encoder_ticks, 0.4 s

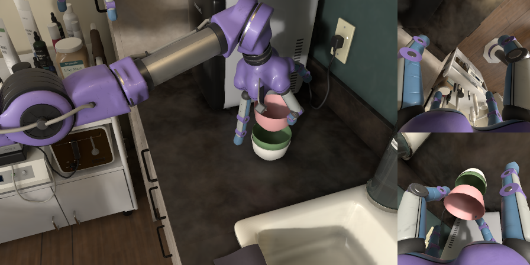R joints 72 18 28 36 -93 -68, 872 -497 161, 38 -6 -92, 17 99 0, 93, tips 0 -56 179, 122 0 175, 0 56 179, -116 0 177. L joints 95 -23 18 122 148 -151, 725 -44 365, 0 0 -100, -42 -91 0, 195, tips 0 110 179, 110 0 179, 0 -110 179, -110 0 179. Camera 272 -867 680, 51 55 -66, 71 -70 -4
2864,2248,2371,2458,986,1273,93,0,-56,179,122,0,175,0,56,179,-116,0,177,3132,1783,2251,3438,3732,333,195,0,110,179,110,0,179,0,-110,179,-110,0,179

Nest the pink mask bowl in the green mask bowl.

2846,2245,2370,2441,1015,1282,78,0,-47,177,129,0,171,0,42,176,-116,0,177,3131,1783,2254,3434,3736,330,195,0,110,179,110,0,179,0,-110,179,-110,0,179
